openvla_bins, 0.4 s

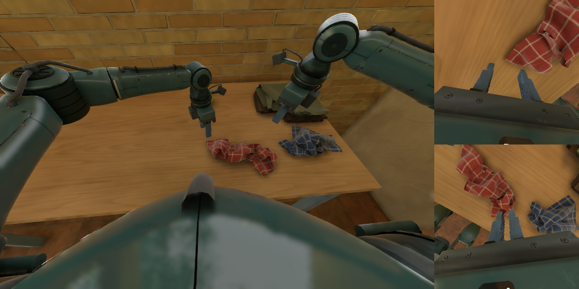R 185 -82 436, -13 52 84, 64 -61 47, 11. L -45 -59 565, 4 63 77, 42 69 -59, 47. Base. Head -5 52. Camera 492, 0 -62 -79

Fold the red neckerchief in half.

128 128 128 128 128 128 25 132 131 133 128 128 128 109 128 128 128 128 128
